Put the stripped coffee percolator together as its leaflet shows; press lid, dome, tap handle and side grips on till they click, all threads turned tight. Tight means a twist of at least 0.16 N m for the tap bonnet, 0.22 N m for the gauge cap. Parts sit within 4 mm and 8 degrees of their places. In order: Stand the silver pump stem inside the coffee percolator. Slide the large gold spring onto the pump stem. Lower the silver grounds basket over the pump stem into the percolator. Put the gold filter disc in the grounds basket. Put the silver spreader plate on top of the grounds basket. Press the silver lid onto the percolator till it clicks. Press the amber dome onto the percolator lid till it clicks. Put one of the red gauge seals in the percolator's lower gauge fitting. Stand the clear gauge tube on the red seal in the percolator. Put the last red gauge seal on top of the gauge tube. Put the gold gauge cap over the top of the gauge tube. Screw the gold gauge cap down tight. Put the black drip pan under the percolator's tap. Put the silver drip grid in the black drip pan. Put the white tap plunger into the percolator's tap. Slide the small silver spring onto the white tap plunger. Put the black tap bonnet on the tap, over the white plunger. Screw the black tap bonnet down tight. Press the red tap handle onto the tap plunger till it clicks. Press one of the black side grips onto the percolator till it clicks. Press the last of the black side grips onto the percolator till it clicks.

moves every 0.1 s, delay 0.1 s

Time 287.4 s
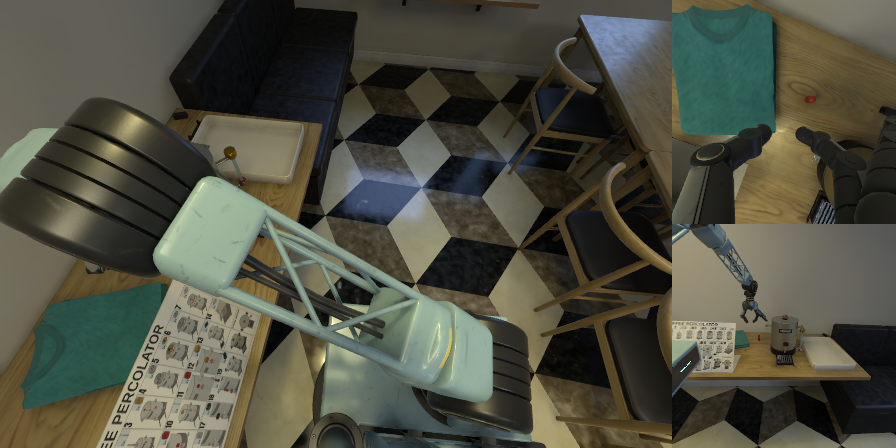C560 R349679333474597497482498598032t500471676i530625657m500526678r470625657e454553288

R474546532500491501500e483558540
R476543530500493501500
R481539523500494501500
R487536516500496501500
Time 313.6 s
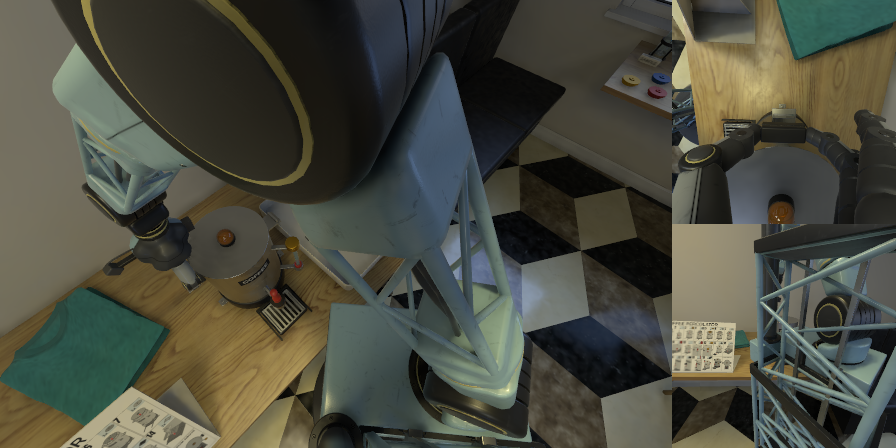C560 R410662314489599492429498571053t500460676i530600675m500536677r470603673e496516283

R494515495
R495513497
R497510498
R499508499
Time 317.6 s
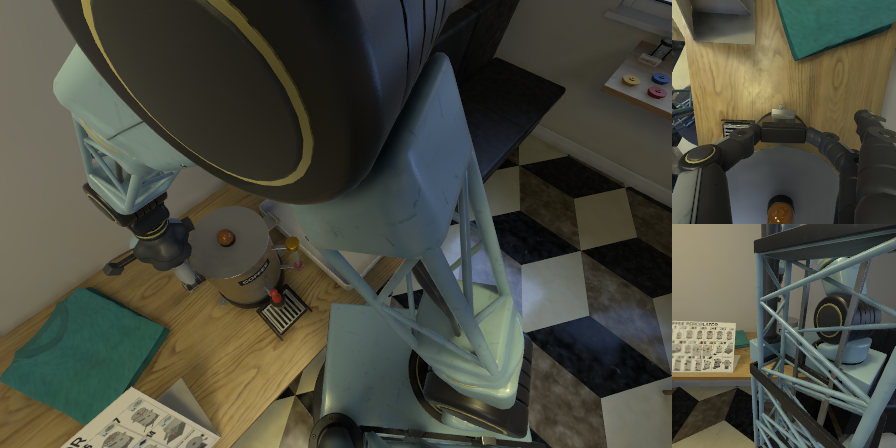C560 R410662314488599492429497571053t500460676i530600675m500536677r470603673e496516283

R495515496499500499500
R496513497
R498510498500500500500
R500508499
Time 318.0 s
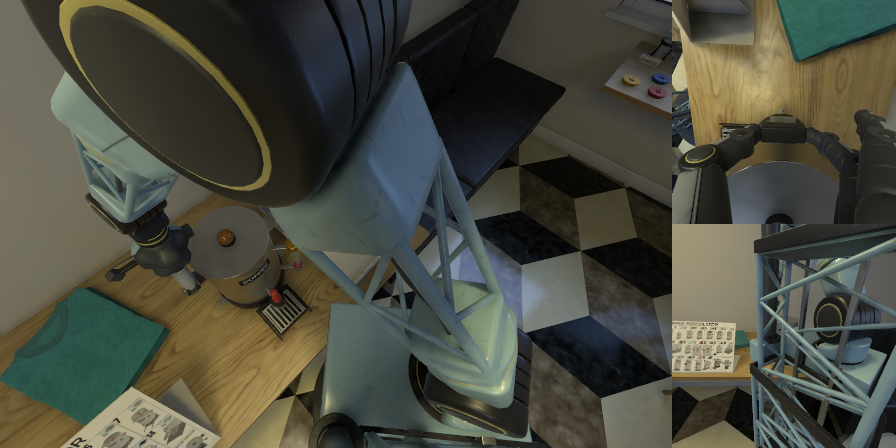C560 R408668312489599491429498571053t500460676i530600675m500536677r470603673e492518284

R501507499
R500507500
hold
R500505500
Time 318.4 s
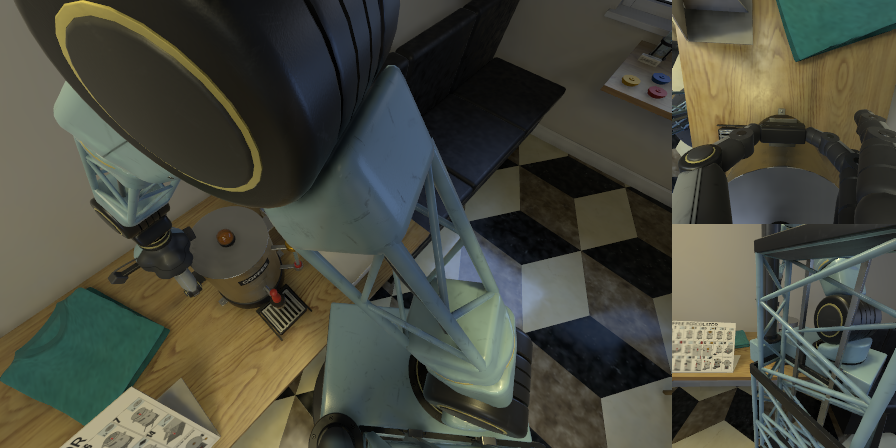C560 R408670312488599492429497571053t500459676i530600675m500536677r470603673e490519285

hold
hold
R500496500
R502487501
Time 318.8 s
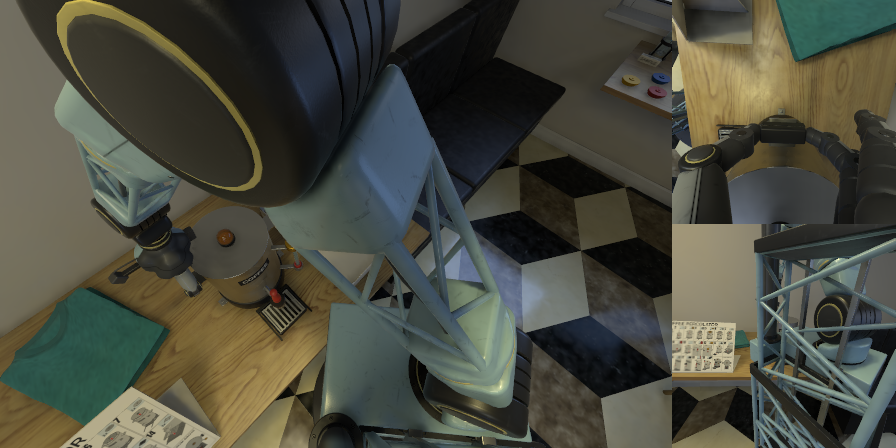C560 R408670312488599492429497571053t500459676i530600675m500536677r470603673e490519285

R505481503
R507479505
R505486504
hold
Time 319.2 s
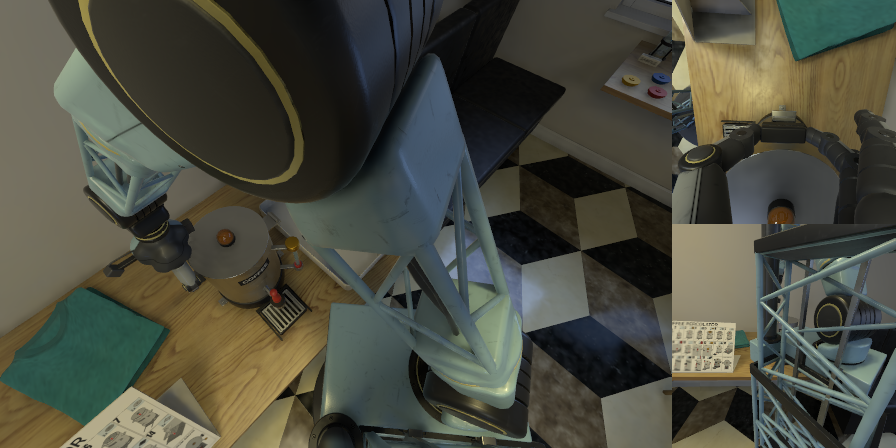C560 R410663313488599492429498571053t500459676i530600675m500536677r470603673e495516283

hold
hold
R498506498
R495512496
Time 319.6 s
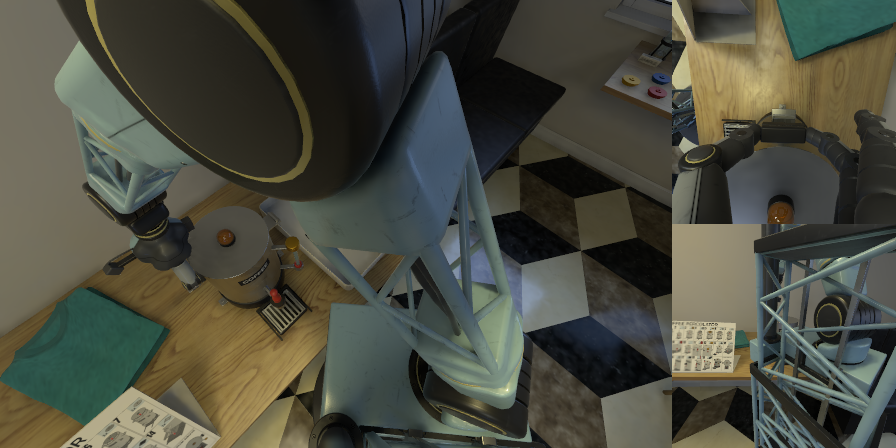C560 R410662314489599492429498571053t500459676i530600675m500536677r470603673e495516283

R494515495
R495513496
R498510498
R500508499
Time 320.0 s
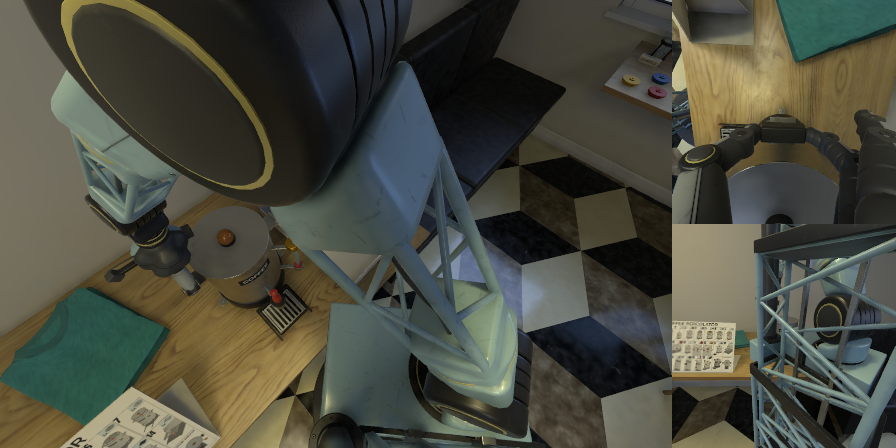C560 R408668312489599492429498571053t500459676i530600675m500536677r470603673e492518284

R500507500
R500506500
R500504500
hold
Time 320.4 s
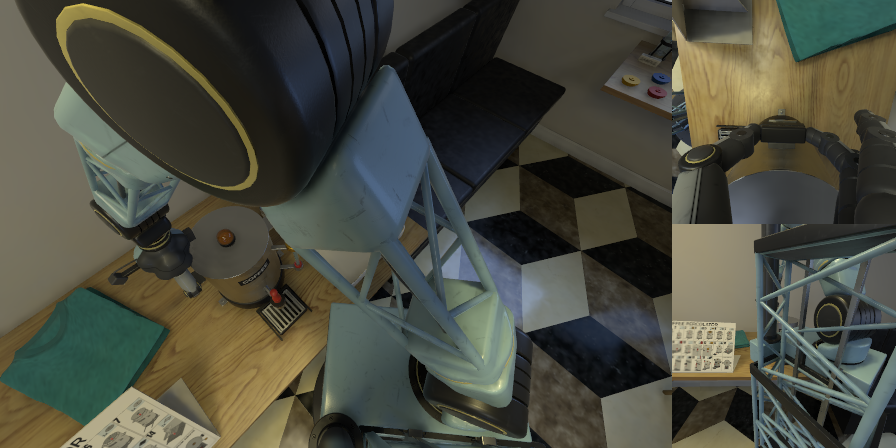C560 R408671312489599492429498571053t500459676i530600675m500536677r470603673e490519285

hold
hold
R501504500t500530491i500501499m500455482r500506496
R500508500t500542484m500441469
R500511500t500543483i500500499m500440467
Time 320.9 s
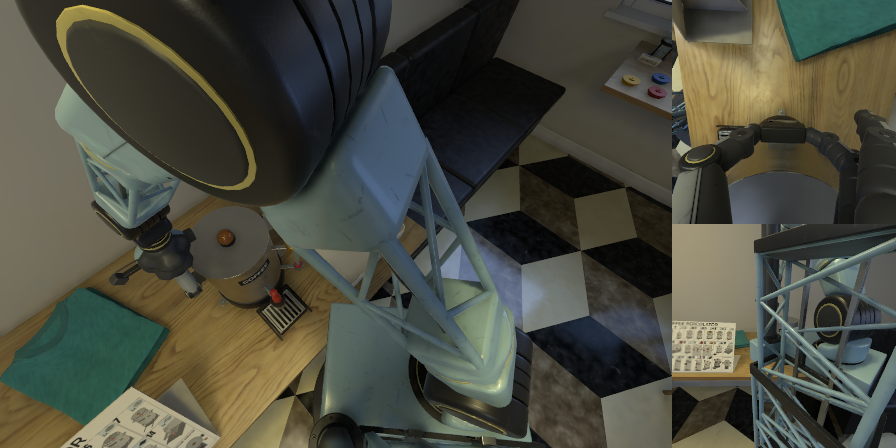C560 R408672312489599492429498571053t500460676i530600675m500536677r470603673e489520285

R499511500t500544482i500498501m500440467r500504497
R499514500i500496502
R499516500i500495502m500440469
hold
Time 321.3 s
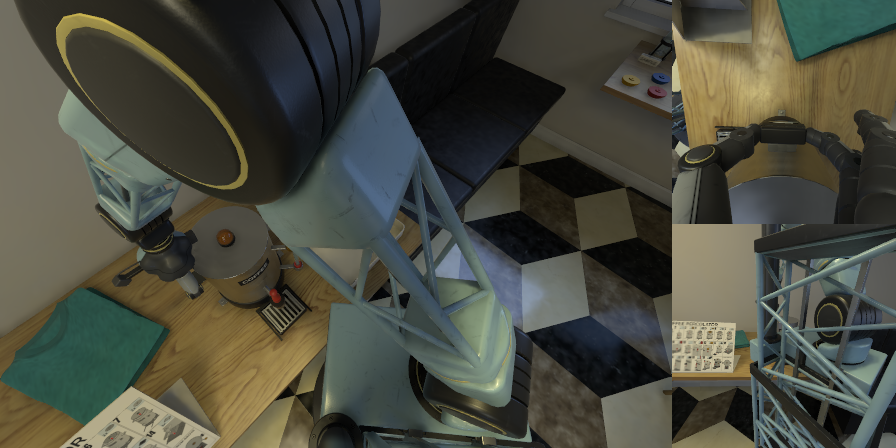C560 R407673312488599492429498571052t500460675i530598675m500536676r470603673e488521286

hold
hold
R499510500
R500505500
R500501500
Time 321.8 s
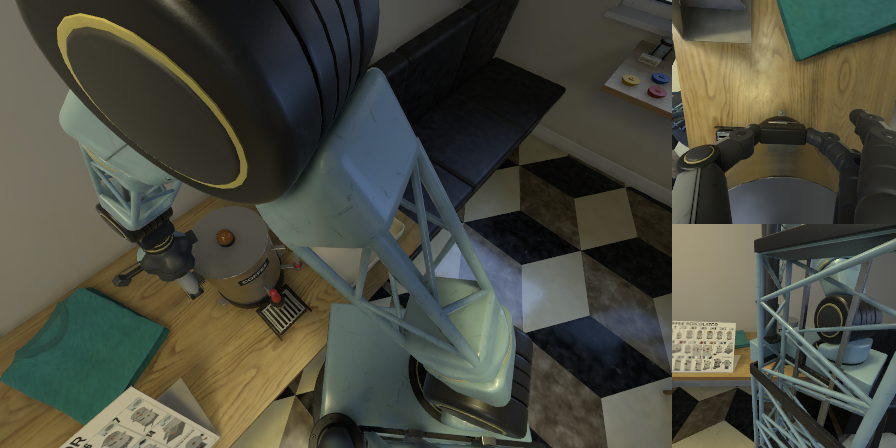C560 R407673312488599492429498571052t500460675i530594676m500535676r470602674e488521286

R500497500
R500496500
hold
hold
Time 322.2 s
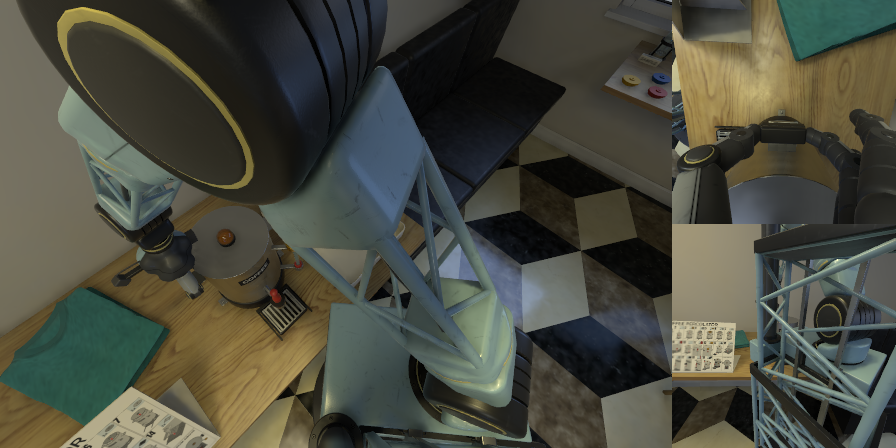C560 R408672312488599492429497571052t500460675i530594676m500536677r470602674e489520285

Rt500523494m500466489r500503498
Rt500501500m500499500r500501500
Rt500499500m500500501
Rm500501500r500501499
Rt500500499
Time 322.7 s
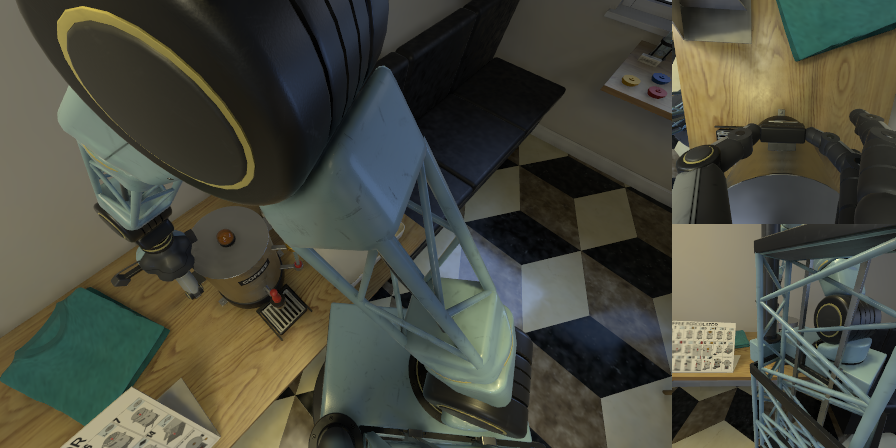C560 R408672312488599492429497571057t500457675i530594676m500538678r470602674e489520285

Ri500502499m500500499
Rt500496500i500507497m500505500r500503498
Rt500493500i500518490m500509500r500514491
Rt500492501i500520488r500515490
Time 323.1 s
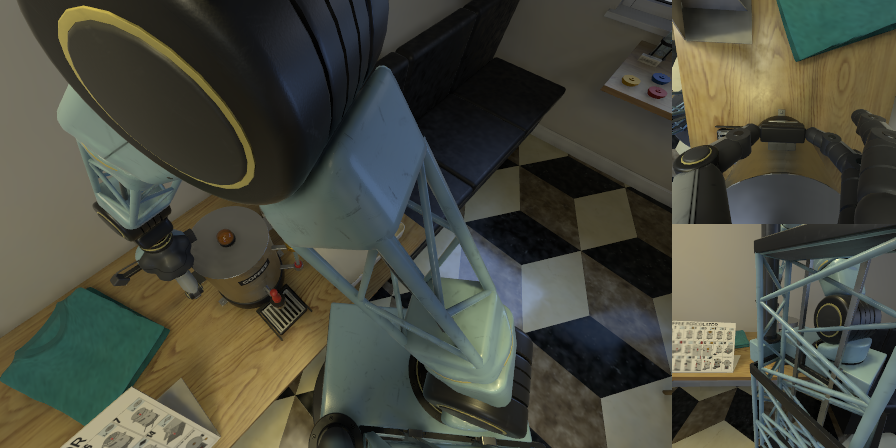C560 R408672312488599492429498571061t500455675i530598675m500540677r470603673e489520286

Rt500496501i500518488m500504501r500516488
Rt500500501i500513491r500511491
Ri500509493r500505496
R501492500i500505495r500505496
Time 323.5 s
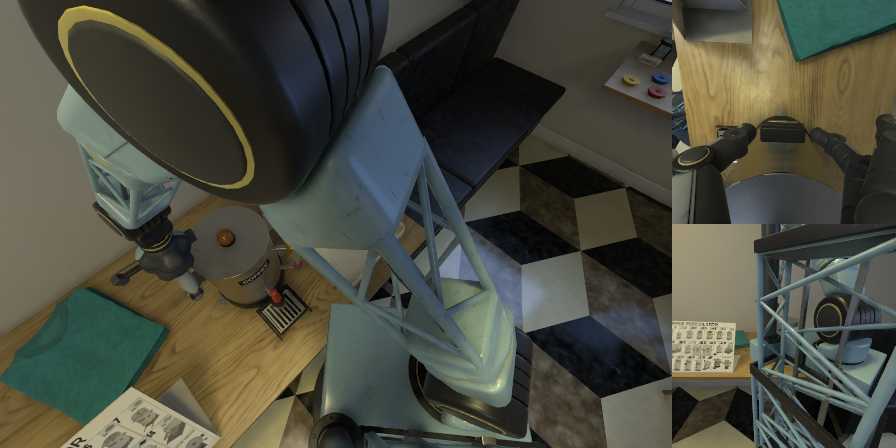C560 R408672312489599492429498571073t500450676i530619662m500546678r470618663e489520286

R500478500i500502498r500504497e510492490
R496464504501499500500t500503500m500496500
R489456510501496499500t500507500m500493500
R484456526501492498500t500510500i500504496m500490500
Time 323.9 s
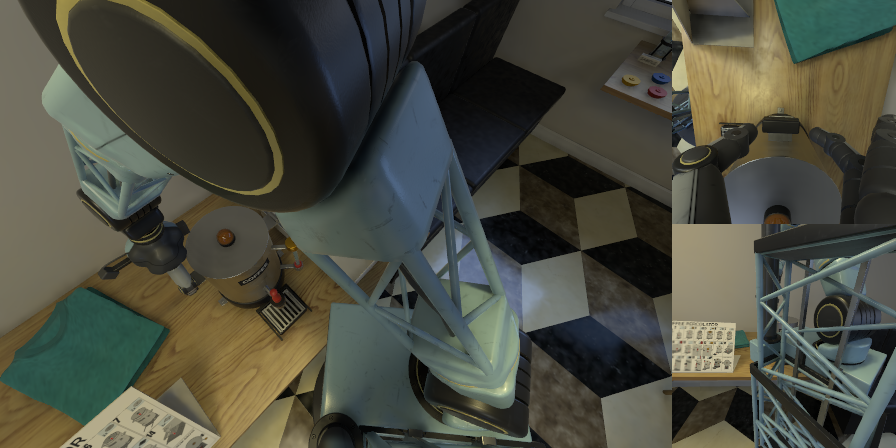C560 R407662313488599492429497570069t500453676i530621660m500544678r470623658e493517283

R484462544501489498500t500512500m500489500r500501499
R489471557502486498500t500512500m500488500
R495480563503484498500t500505499m500492498r500500501
R503491563503482498500t500518495i500501499m500472491r500495504
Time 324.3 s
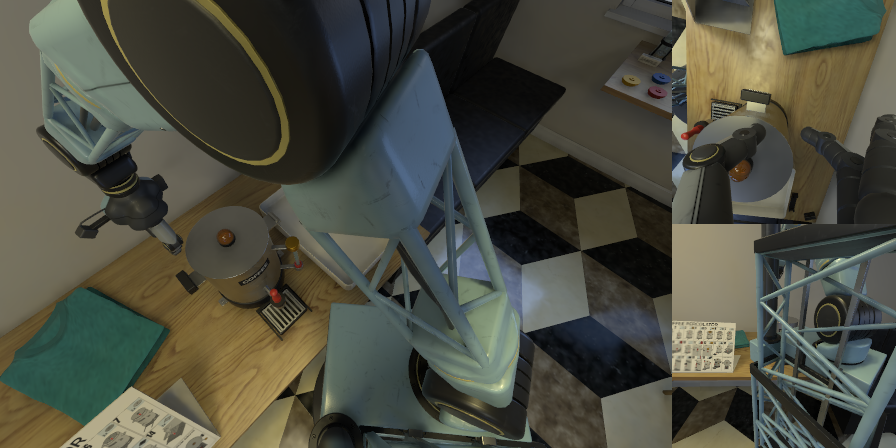C560 R401647331493599493418498557043t500465676i530620661m500532678r470625657e494518287

R510504562504481499500t500502500i500505496m500498500r500499500
R517515560504481499500t500503500m500497500e495513528
R521523556504481499500t500497502i500505496m500511504r500503497e495514527
R523526554504480499500i500504496r500506495
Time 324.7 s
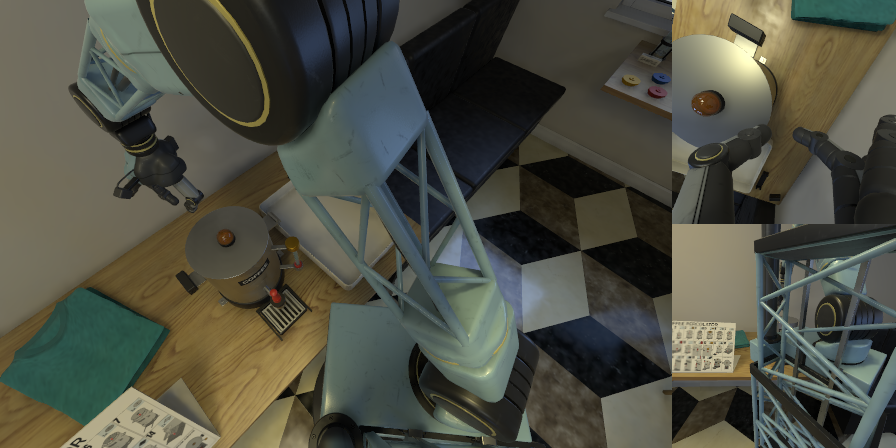C560 R405648353496600496407498536027t500471675i530621660m500522676r470619662e492523299

R523527553505480500500i500502498
R524527553505480500500r500504497
R523527553505480501500r500503497
R523527553505479501500
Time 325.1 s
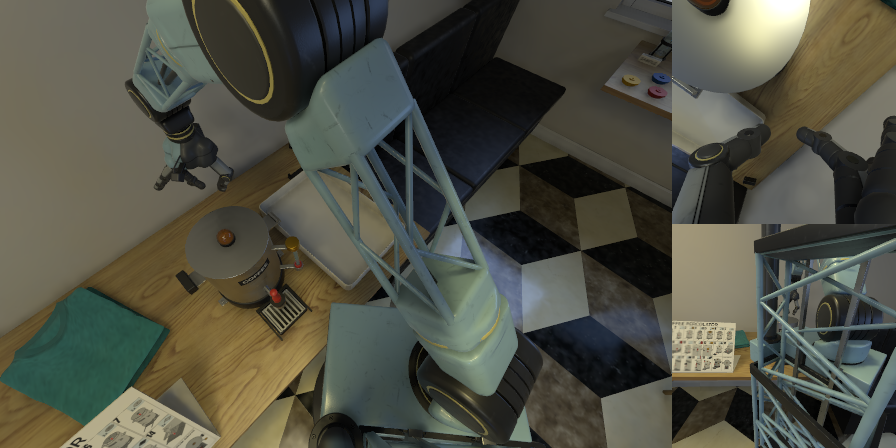C560 R415661378497600501400497505034t500470676i530625657m500527678r470623659e492529312

R523527553505479501500
R523526552505479501500
R524527552505480502500
R524526553504480502500e514520535
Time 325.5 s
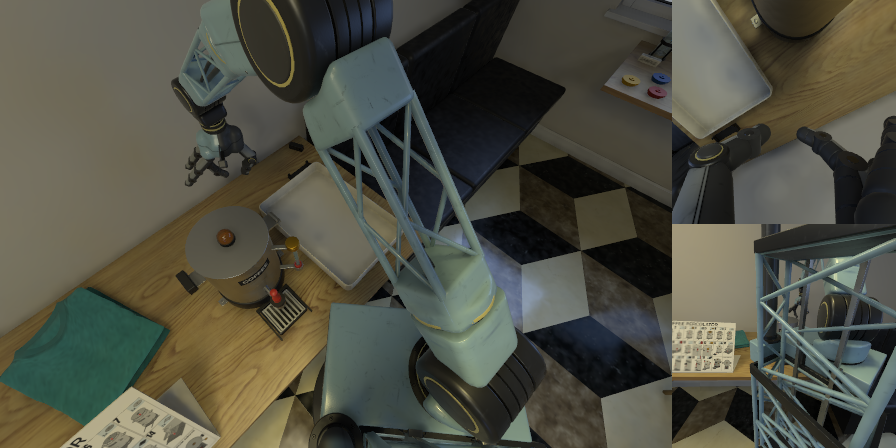C560 R423670397496600506402497478034t500470676i530625657m500528678r470624657e495536326

R524527553504480503500
R523527553504479503500
R524528553504480503500
R524527554504481503500
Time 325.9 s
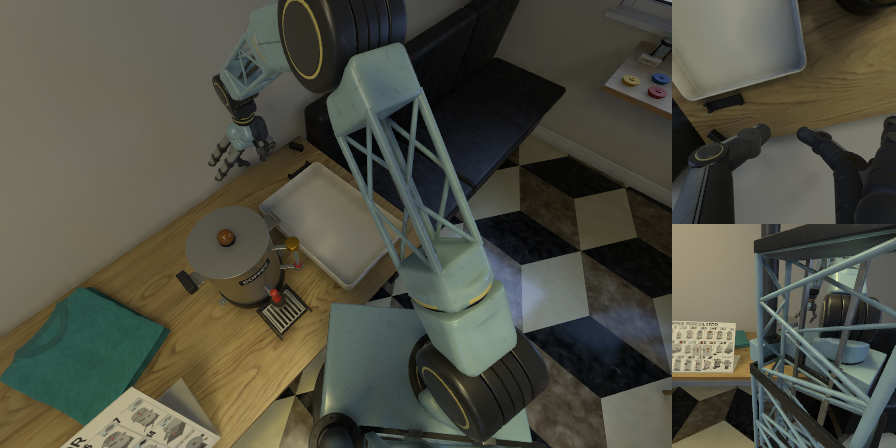C560 R433681418491599509413496451034t500470676i530625657m500528678r470625657e502546342

R524527554504481504500
R524527555503482504500
R525528555503482504500
R524528555503483504500
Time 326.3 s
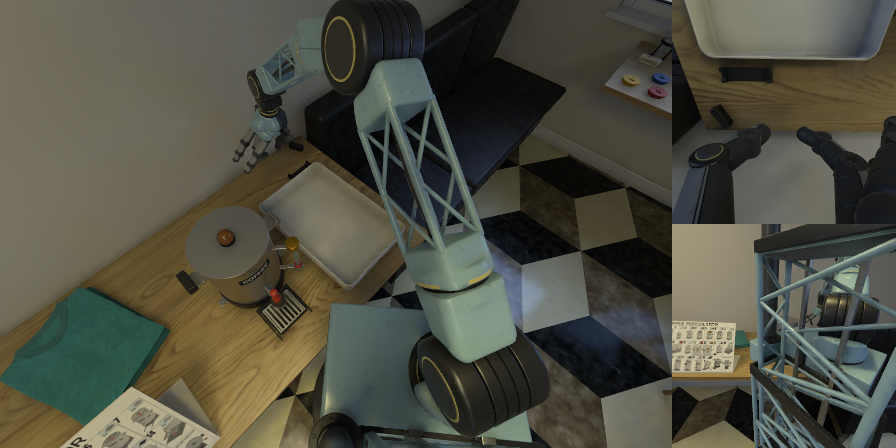C560 R443694444483598510432496427034t500470676i530625657m500528678r470625657e513560358

R524529556503485504500
R524528556502486503500e519557529
R524528554502488503500e508558523
R520526546502490503500e499553516
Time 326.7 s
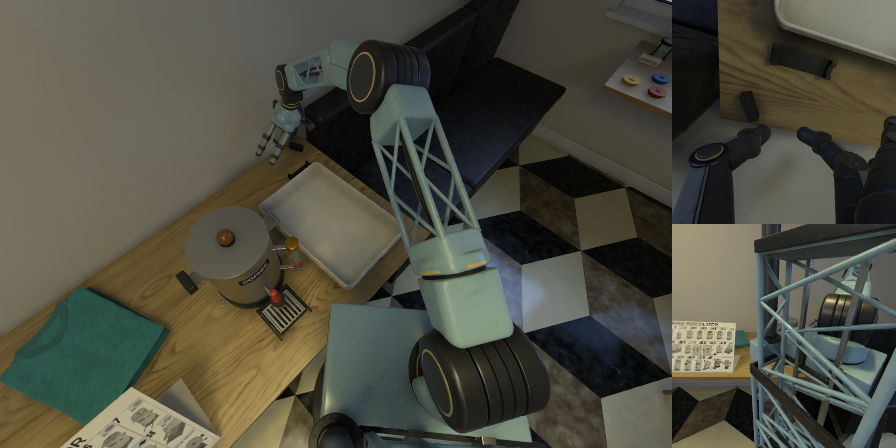C560 R453705466478597508450495414034t500470676i530625657m500528678r470625657e523582372

R514526532502493502500
R507522519501496501500
R502513508
hold
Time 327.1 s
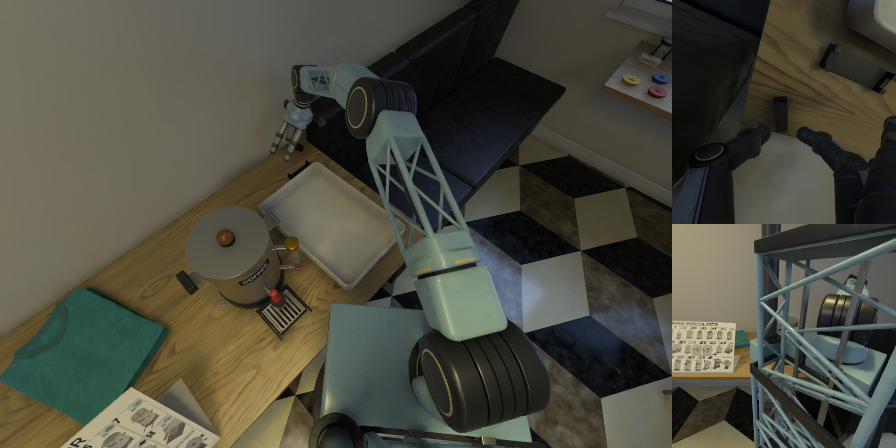C560 R459715478475597506458495409034t500470676i530625657m500528678r470625657e523602378

hold
R500500499501500500500
hold
hold
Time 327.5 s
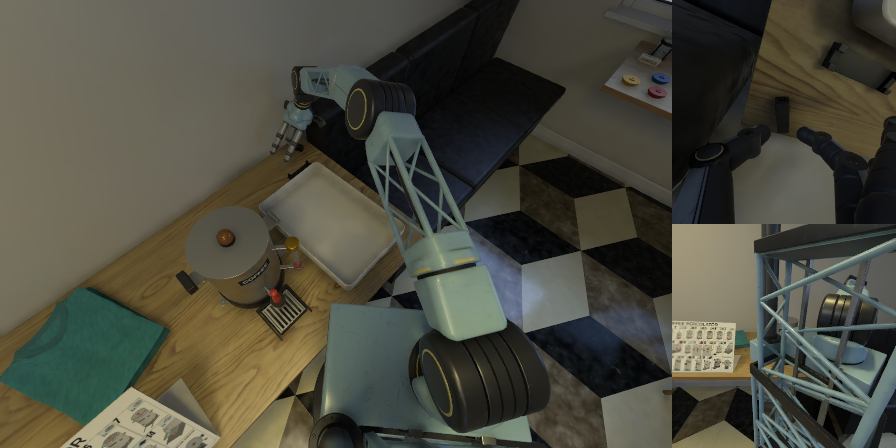C560 R459715479475596507458495409034t500470676i530625657m500528678r470625657e523603378

R500509501500497500500
R499520502500494500500t500502500m500498500
R499527501500494500500t500505500m500495500
R499523501t500503499i500499501m500495499r500499501
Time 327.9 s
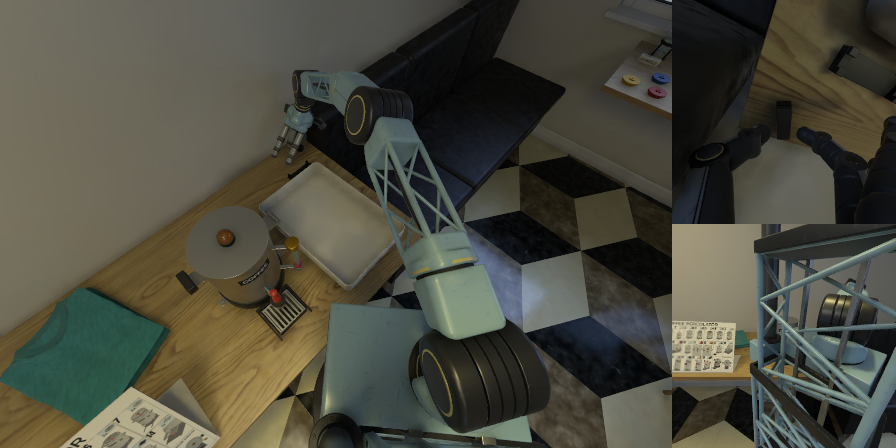C560 R458721479474597506463495407033t500471676i530625657m500527678r470625657e523608379

R500513499t500501500i500500499m500499500r500501500
R500505500t500501500i500500499m500499500
Rt500503500i500498501m500495499r500498502
Rt500505499i500496504m500491497r500493506
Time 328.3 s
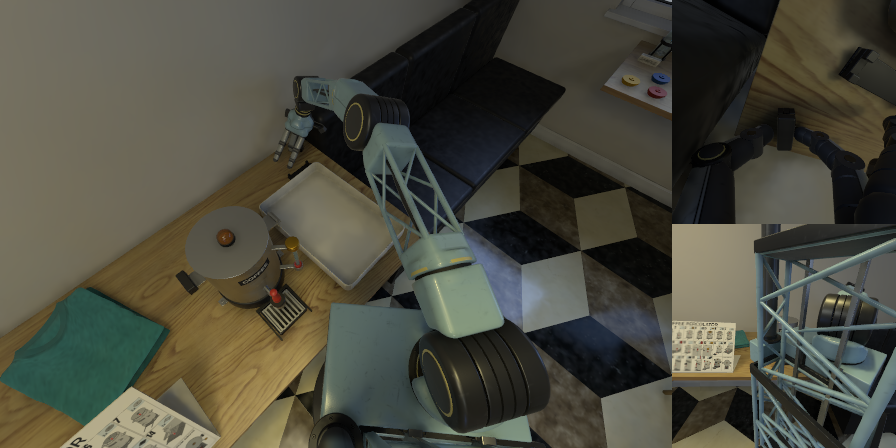C560 R458724480474596506464496407027t500474675i530624657m500524678r470626656e522613379

Rt500508498i500494505m500487496r500490508
Rt500509498i500492506m500489496r500491507
Ri500492506r500492506
Ri500492506m500491497r500492505
